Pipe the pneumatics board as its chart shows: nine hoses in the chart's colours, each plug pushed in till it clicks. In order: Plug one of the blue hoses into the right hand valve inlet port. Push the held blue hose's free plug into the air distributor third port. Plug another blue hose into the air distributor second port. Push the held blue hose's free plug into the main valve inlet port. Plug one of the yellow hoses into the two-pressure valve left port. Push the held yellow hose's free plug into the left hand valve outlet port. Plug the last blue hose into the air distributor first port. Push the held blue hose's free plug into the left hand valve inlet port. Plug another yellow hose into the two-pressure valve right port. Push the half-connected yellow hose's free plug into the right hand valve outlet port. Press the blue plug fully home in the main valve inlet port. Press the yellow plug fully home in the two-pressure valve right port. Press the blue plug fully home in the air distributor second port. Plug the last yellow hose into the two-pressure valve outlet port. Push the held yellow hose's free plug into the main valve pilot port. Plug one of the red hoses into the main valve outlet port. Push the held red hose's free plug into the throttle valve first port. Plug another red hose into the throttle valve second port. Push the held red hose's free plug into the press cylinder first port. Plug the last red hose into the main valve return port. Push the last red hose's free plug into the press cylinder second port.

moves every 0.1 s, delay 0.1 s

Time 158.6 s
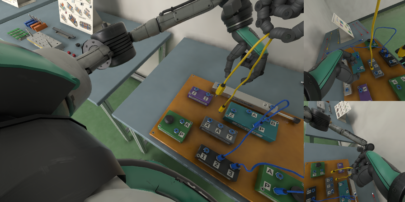C556 R546535306501600503473497596000t518539607i519553608m507544566r490541559l479540554e611522229 L562578323483594472416501554031t515476624i524430625m506430625r490460566l479461560e471551334 E535552

hold
L500499500
hold
hold
L500500500
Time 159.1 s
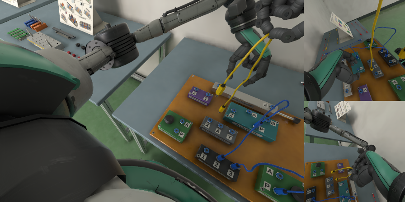C556 R546535306501600503473497596000t518539607i519553608m507544566r490541559l479540554e611522229 L562578322482595473416500554031t515476624i524430625m506430625r490460566l479461560e473552333 E535552

L500502500
L498507498
L497515496
L496525494
L495531492
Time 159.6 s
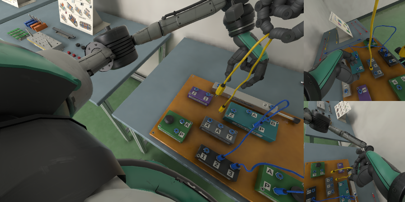C556 R546535306501600503473497596000t518539607i519553608m507544566r490541559l479540554e611522229 L562581321482595473416500554031t515476624i524430625m506430625r490460566l479461560e472554333 E535552

L495526493
L497517495
L499508497
hold
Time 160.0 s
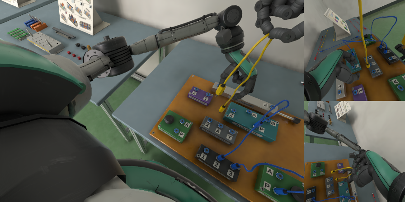C556 R546535306501600503473497596000t518539607i519553608m507544566r490541559l479540554e611522229 L560592318482595473416500554031t515476624i524430625m506430625r490460566l479461560e469559331 E535552

hold
L499500499
L496503493499501501500
L494506486
L491509481499500502500
